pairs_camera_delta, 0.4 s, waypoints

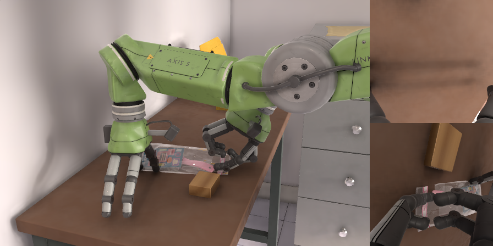R 70 89 839, -52 81 29, -86 -50 -12, 0, tips 0 0 146, 18 11 108, -18 11 109, -18 -11 108. L -96 135 759, 3 96 26, -16 26 -95, 126, tips 18 101 127, 18 -101 130, -18 -104 128, -18 100 130. Base. Camera 1175, -3 -94 -35

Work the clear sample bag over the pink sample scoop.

R: position x=-2 y=+0 z=+1 rotation rx=-0.1 ry=+0.0 rz=+0.1 thumb thumb_x=+0 thumb_y=+1 thumb_z=+1 index index_x=+0 index_y=+1 index_z=+1 middle middle_x=+0 middle_y=+0 middle_z=+0 ring ring_x=+0 ring_y=+0 ring_z=+0 | L: position x=+0 y=+1 z=+0 rotation rx=-0.5 ry=+0.0 rz=+0.1 thumb thumb_x=+0 thumb_y=+1 thumb_z=-1 index index_x=+0 index_y=-2 index_z=-1 middle middle_x=+0 middle_y=+2 middle_z=+1 ring ring_x=+0 ring_y=+2 ring_z=-2 | base forward=+0 left=+0 turn_left=+0.0
